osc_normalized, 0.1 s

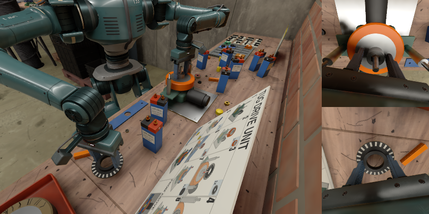R 507 -288 914, 0 0 -100, -80 -60 0, 55. L 333 156 988, 0 0 -100, 9 -100 0, 54. Base. Camera 789 -303 1315, -62 46 -64, 59 80 1

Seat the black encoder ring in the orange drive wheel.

[-0.004, 0.007, 0.133, 0.006, 0.002, 0.001, 0.17, 0.003, 0.002, -0.001, 0.000, 0.000, 0.000, 0.02, 0.000, 0.000, 0.000]
